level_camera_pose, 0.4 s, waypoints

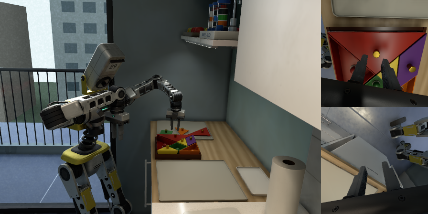R -189 475 1153, -1 100 0, -79 -1 61, 31. L 105 582 1567, 0 100 6, 98 1 -19, 29. Base. Camera 697, 1 27 96, 100 -2 0
R453619538499600500421499561031 L526645642500600506598501481029 B500500500

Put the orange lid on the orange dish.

L538648681500600502593501462029
